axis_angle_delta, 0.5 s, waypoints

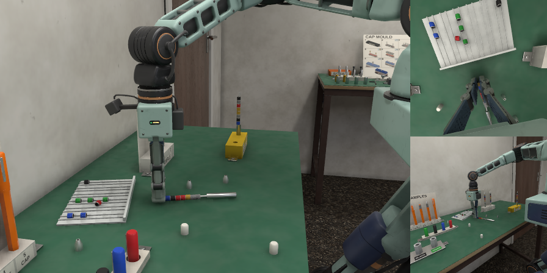R 516 63 22, 1 0 -100, 27 -96 1, 8. Base. Camera 298 717 340, 18 -94 -29, -98 -18 0

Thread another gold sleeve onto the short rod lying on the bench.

position: -1.0 -0.3 0.0; rotation: 0.83 -0.29 -0.48 0.2; gripper: 2.3
base: 0.0 0.0 0.0
